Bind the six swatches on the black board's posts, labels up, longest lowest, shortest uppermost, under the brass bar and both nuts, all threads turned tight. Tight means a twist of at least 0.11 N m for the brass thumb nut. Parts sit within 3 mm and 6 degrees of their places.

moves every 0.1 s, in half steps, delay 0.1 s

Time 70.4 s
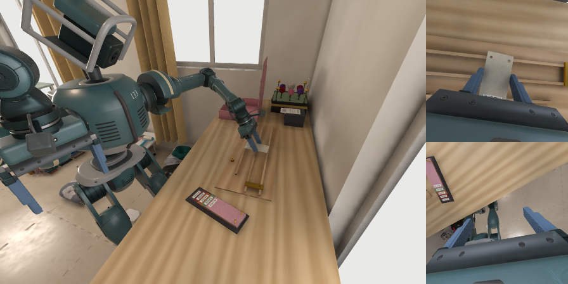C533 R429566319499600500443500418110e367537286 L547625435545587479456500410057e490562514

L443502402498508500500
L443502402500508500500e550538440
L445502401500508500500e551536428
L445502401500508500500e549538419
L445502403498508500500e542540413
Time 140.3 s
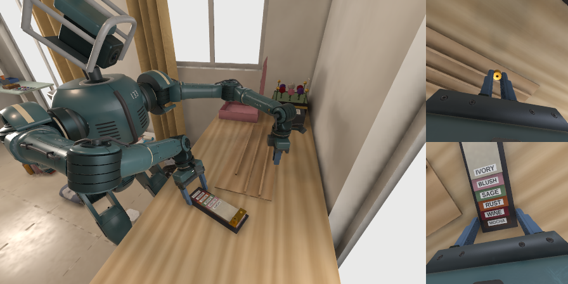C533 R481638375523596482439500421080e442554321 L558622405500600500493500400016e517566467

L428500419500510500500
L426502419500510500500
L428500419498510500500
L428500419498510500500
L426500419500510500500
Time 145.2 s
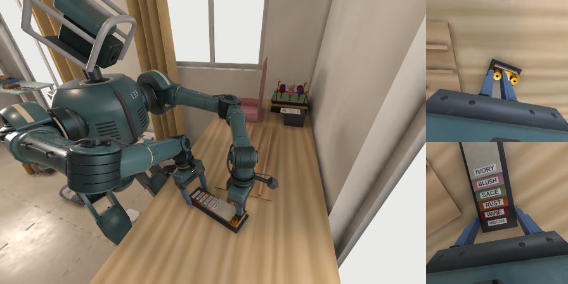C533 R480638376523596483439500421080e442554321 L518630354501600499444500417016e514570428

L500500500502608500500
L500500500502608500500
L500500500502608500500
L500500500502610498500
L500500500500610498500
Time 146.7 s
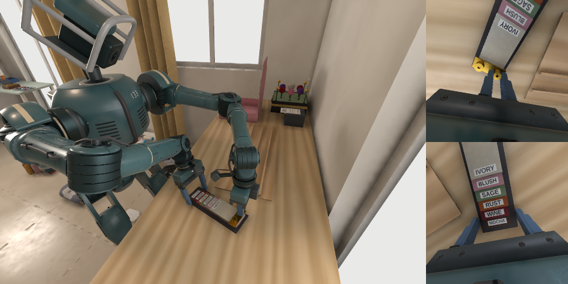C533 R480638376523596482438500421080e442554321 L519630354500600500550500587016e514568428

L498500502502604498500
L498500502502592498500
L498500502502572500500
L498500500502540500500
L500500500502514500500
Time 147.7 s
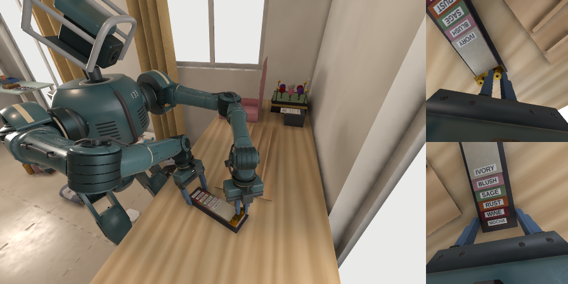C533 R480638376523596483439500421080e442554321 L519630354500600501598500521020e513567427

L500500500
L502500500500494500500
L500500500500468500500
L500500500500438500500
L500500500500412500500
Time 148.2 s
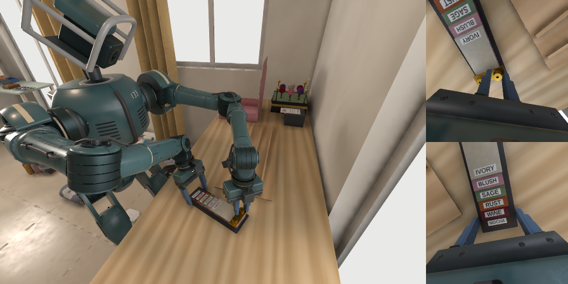C533 R481638375523596483439500421080e442554321 L519630354500600500593500537024e514567427

L500500500498396500500
L502500500498390500500
L502500500498388502500
L500500500498388502500
L500500502500388500500
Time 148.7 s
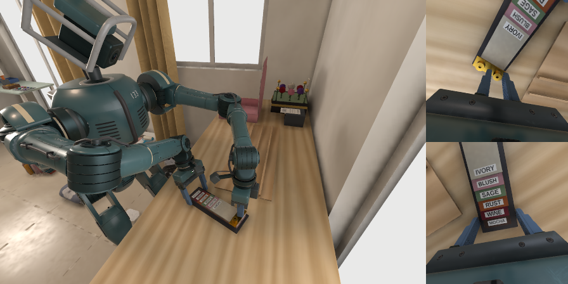C533 R481638375523596482439500421080e442554321 L519630354499600500520500598024e513568428

L500500502500388500500e500498504
L500500500498388500500
L500500500498388500500
L498500500498388502500
L498500500498388502500
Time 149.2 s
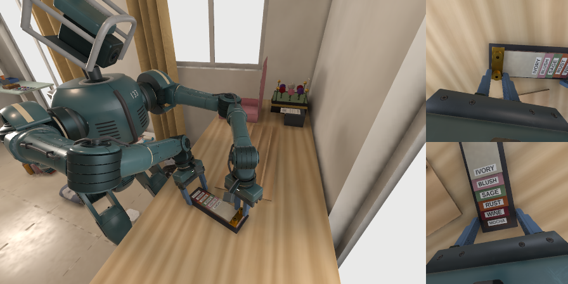C533 R481638375523596482439500421080e442553321 L519630354500600500425500566024e514569428

L500500502498388500500
L500500500500388500500e500496500
L500500500500388500500
L500500500498388500500
L498500500498392500500
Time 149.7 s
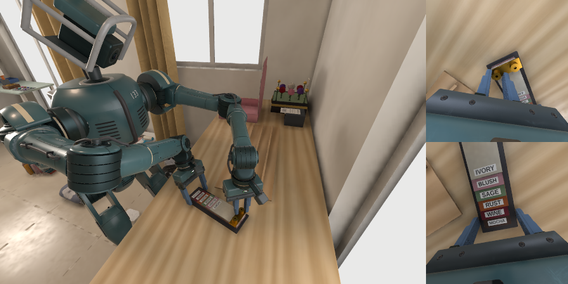C533 R481638375523596482439500421080e442554321 L519630354500600500406500467024e514569428

L500500500498406500500
L500500498500426502500
L500500500500458502500
hold
hold
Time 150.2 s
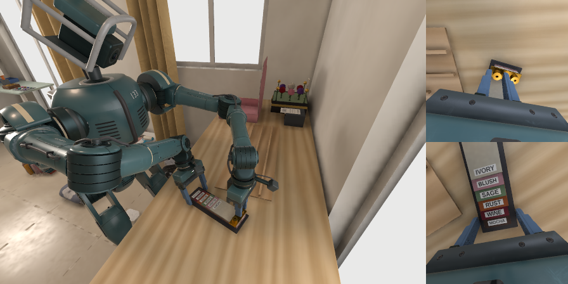C533 R481638376523596482439500421080e442554321 L519630354500600500446500416024e513570428

hold
L500500500500500500488
hold
hold
hold
L500500500500518500500
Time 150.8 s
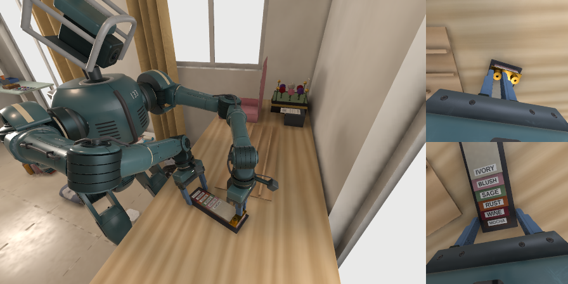C533 R481638376523596482439500421080e442554321 L519630354500600500446500416016e513570428

L500500500500548498494
L500500500500576498500
L500500500502596500500
L500500500502608500500
L500500500502612498500
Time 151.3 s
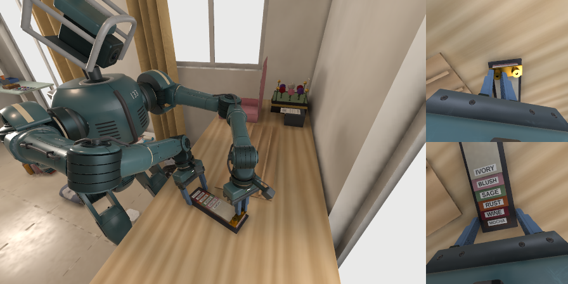C533 R481638376523596482439500421080e442554321 L519630354500600499411500454016e514569428

L500500500502614498500
L500500500502612498500
L500500500502612500500
L500500500502612500500
L500500500502612500500
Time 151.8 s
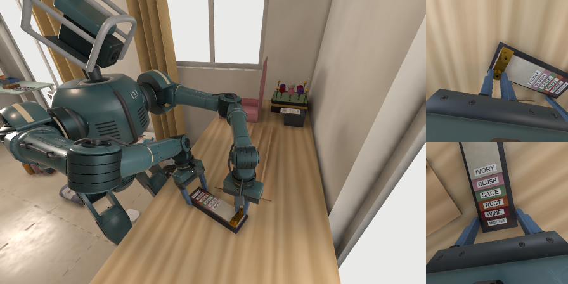C533 R480638376523596482438500421080e442554322 L519630354500600500416500555016e514568428

L498500500502612500500
L498500500502612500500
L498500500502612500500
L498500500502612498500
L498500500502612498500
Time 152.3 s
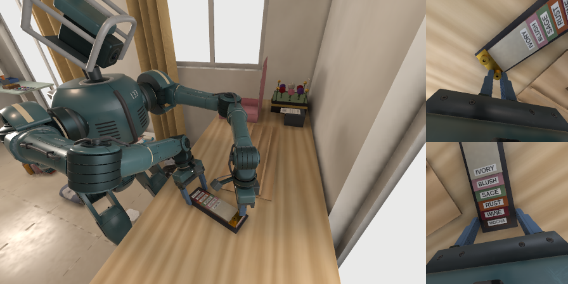C533 R480638376523596482438500421080e442554322 L519630354499600500506500600016e513568428

L498500500502612500500
L498500500502612500500
L498500502502604500500
L498500502502586500500
L500500502502558500500
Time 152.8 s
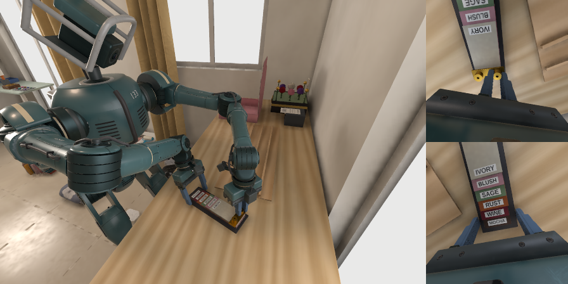C533 R480638376523596482439500421080e442554322 L519630354500600500589501546016e514567427

L500500500502526498500
hold
hold
L498500502500500500510
L498500502500500500508
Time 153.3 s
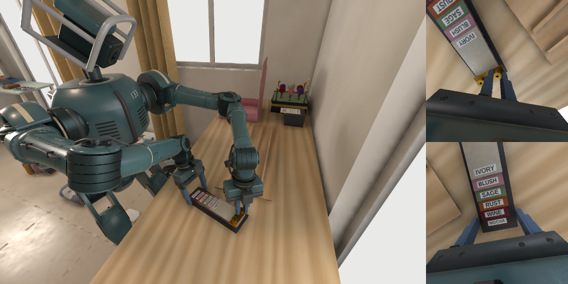C533 R480638376523596483439500421080e442554322 L519630354500600500598500521016e513567427

L500500500
hold
L502500500500484500500
L500500500500454500500
L500500500500424500500
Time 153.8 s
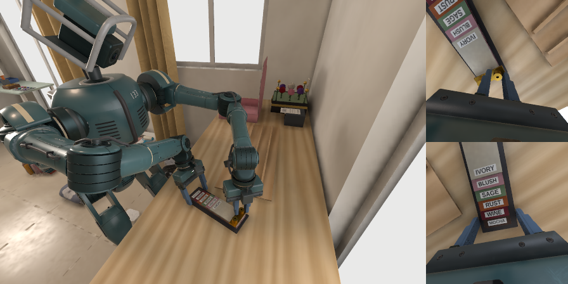C533 R481638376523596482439500421080e442554321 L519630354500600500597500526024e513567427

L500500500500404500500
L500500500498392502500
L500500500498390502500
L502500502498390500500
L502500502500388500500
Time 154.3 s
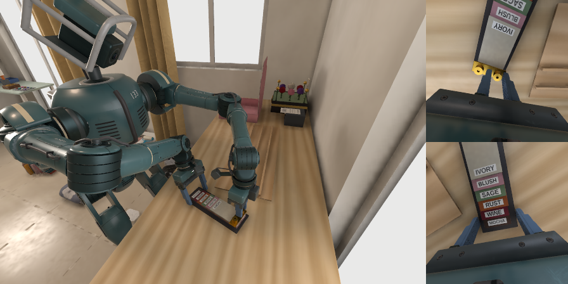C533 R481638376523596482439500421080e442554321 L519630354499600500542500591024e513568427

L500500500500388500500
L500500500498390500500
L498500500498390500500
L500500502498390502500e502494500
L498500500498390502500
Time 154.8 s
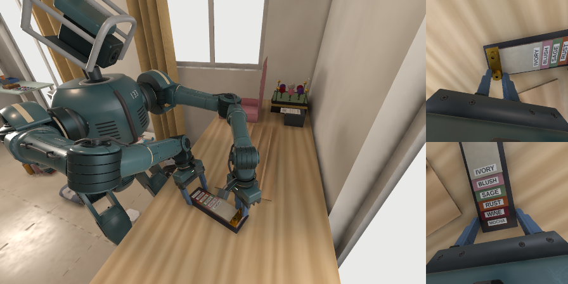C533 R481638376523596482439500421080e442554321 L519630354500600500442500581024e514569428

L500498500498388500500
L500500500500390500500
L500500500500390500500
L498500500498388500500
L498500500498390500500
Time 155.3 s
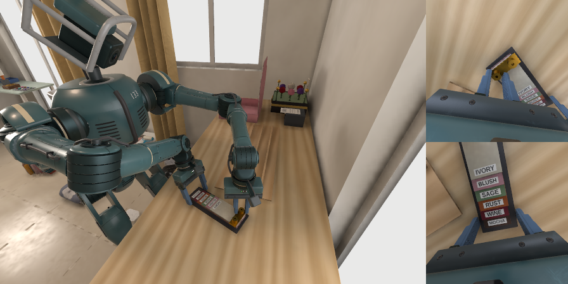C533 R481638376523596482439500421080e442554321 L519630354500600500400500491024e514569428

L500500500498390502500
L500500500498388502500
L500500500500390500500
L500500500500390500500
L500500498498400500500
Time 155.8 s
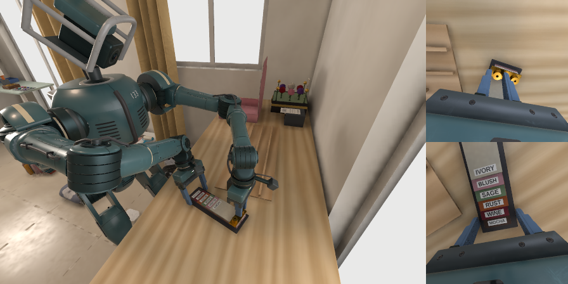C533 R481638376523596482439500421080e442554321 L519630354501600500458500409024e514570428

L500500500498416500500
L500500500500442500500
hold
L500500500500494500500
hold
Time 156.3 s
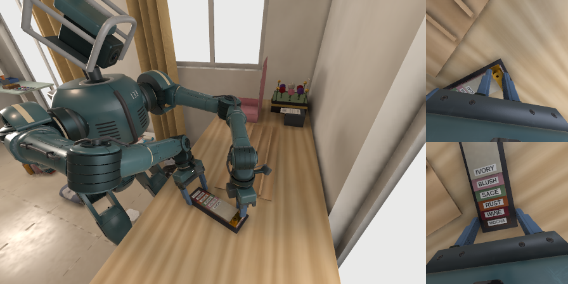C533 R481638376523596482439500421080e442554321 L519630354501600500521500402024e513571428

hold
L500500500500502500488
hold
hold
hold
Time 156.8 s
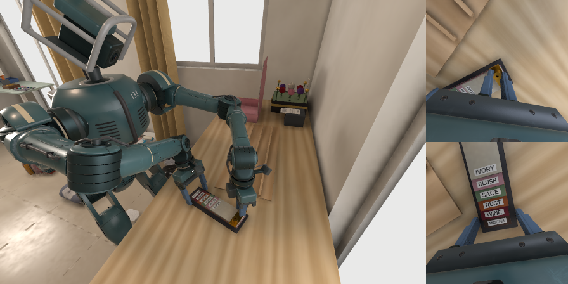C533 R480638376523596483439500421080e442554321 L519630354501600500521500402016e513571428

L500500500500516500500
L500500500502546500494
L500500500502576500500
L500500500502596500500
L500500502502606500500
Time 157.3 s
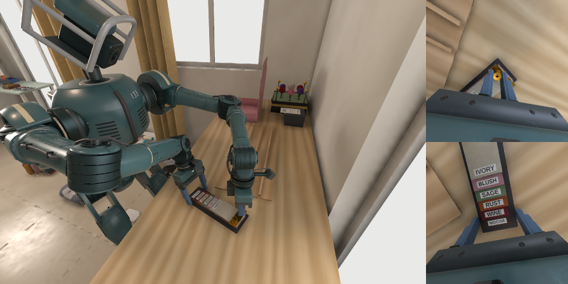C533 R481638376523596482439500421080e442554321 L519630354501600500489500401016e513570428

L500500500502610500500
L500500500502612500500
L500500500502612498500
L500500500500610498500
L500500500500610500500
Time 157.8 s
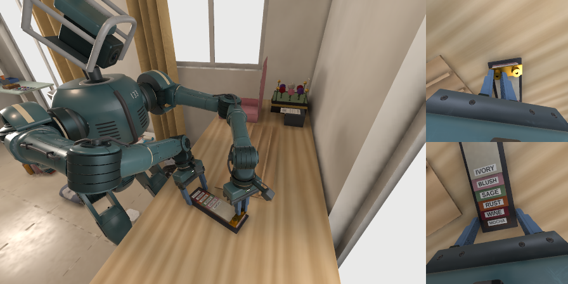C533 R481638375523596482438500421080e442554321 L519630354500600500409500458016e514569428

L500500500502612500500
L500500500502612498500
L500500500502610498500
L500500500502610500500
L500500500502610500500
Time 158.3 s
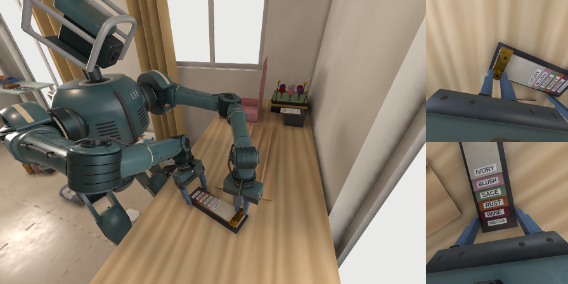C533 R480638376523596482438500421080e442554321 L519630354500600500418500558016e514568428

L498500500502612500500
L498500500502612500500
L498500500502612500500
L498500500502610498500
L498500500502610498500
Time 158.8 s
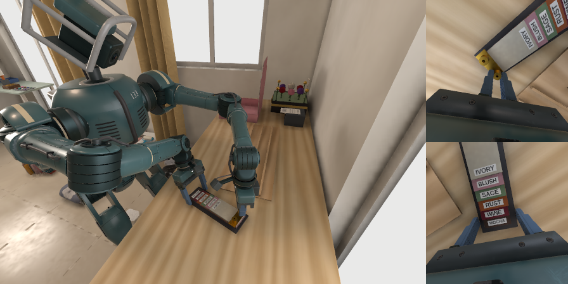C533 R480638376523596482438500421080e442554322 L519630354499600500509500600016e514568428

L498500500502612500500
L498500500502610500500
L498500502502600500500
L498500502502584500500
L500500502502558500500
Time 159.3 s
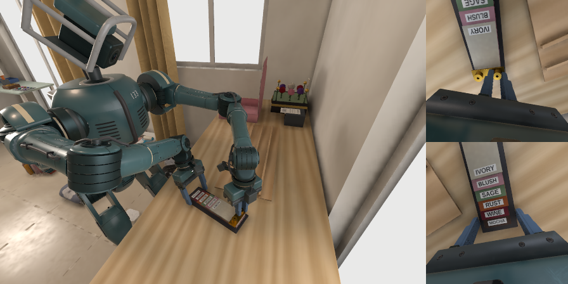C533 R480638376523596482439500421080e442554322 L519630354500600500589500546016e514567427

L500500500502526500500
hold
hold
L498500500500500500510
L498500500500500500508
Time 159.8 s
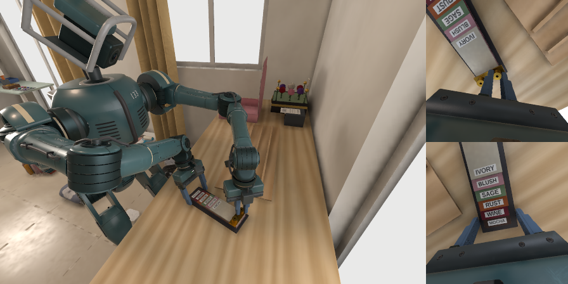C533 R480638376523596483439500421080e442554322 L519630354499600500598500521016e513567427

hold
hold
L502500500502494500500
L502500500500468500500
L500500500500438500500
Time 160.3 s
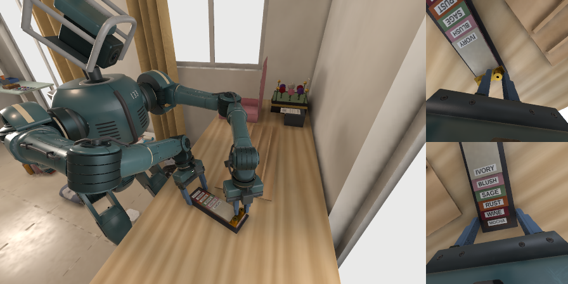C533 R481638375523596482439500421080e442554321 L519630354499600501597500523024e513567427

L500500502500414500500
L500500500498398500500
L500500502498392500500
L500500502498390500500
L500500500498390500500
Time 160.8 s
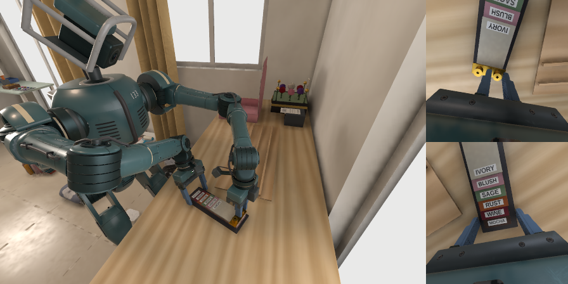C533 R481638375523596482439500421080e442554321 L519630354500600500551500586024e513568427

L500500500500390502500
L500500502500388502500
L500500500498388500500
L500500500498390500500e502494500
L500500500498390500500
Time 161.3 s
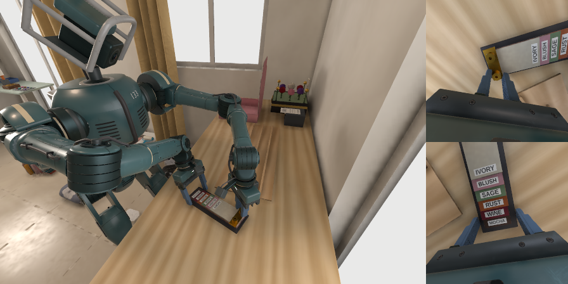C533 R481638375523596482439500421080e442554321 L519630354500600500450500587024e514569428

L500498500498390500500
L498498500498390502500
L498500502500390502500
L500502502500390500500
L500500500498388500500
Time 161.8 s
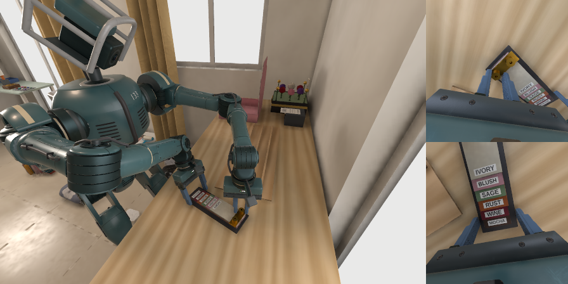C533 R481638375523596482439500421080e442554321 L519630354500600499400500502024e514569428

L500500498498388500500
L500500498500390500500
L500500500500390502500
L500500500498390500500
L500500500498394500500
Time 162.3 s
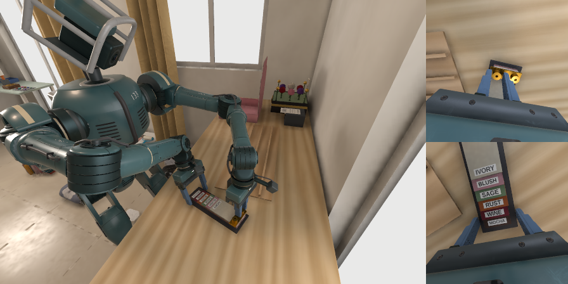C533 R481638375523596482439500421080e442554321 L519630354500600500449500414024e514570428

L498500500498408500500
L500500500500428502500
L500500500500458502500
L500500500500486500500
hold
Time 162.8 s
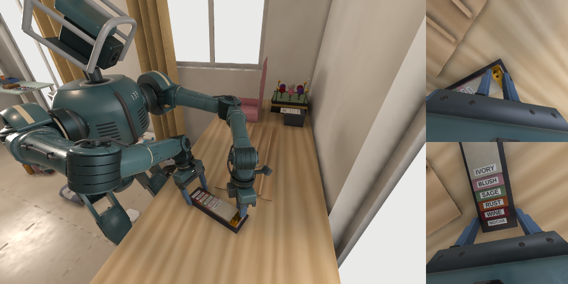C533 R481638376523596482439500421080e442554321 L519630354500600500521500402024e513571428

hold
L500500500500500500488
hold
hold
hold
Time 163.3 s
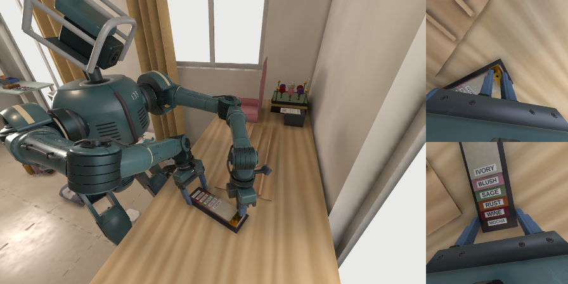C533 R480638376523596483439500421080e442554321 L519630354500600500521500402016e513571428

L500500500500518500500
L500500500500548500494
L500500500502576500500
L500500500502596498500
L500500500502606498500
